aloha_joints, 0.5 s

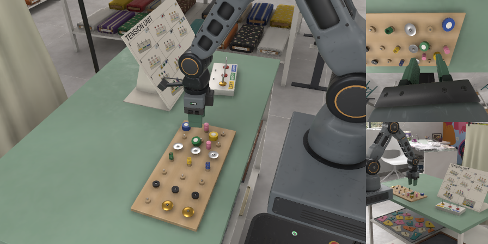R joints 3 27 123 0 30 -15, 433 -19 112, 0 0 -100, 21 -98 0, 38. Torso joints 496. Base. Camera 153 664 701, 33 -70 -63, -92 -40 -4
[0.050, 0.469, 2.148, -0.006, 0.523, -0.260, 0.41, 0.496, 0.000, 0.000, 0.000]

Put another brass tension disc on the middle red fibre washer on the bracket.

[-0.280, 0.509, 2.124, 0.006, 0.507, 0.059, 0.41, 0.496, 0.000, 0.000, 0.000]
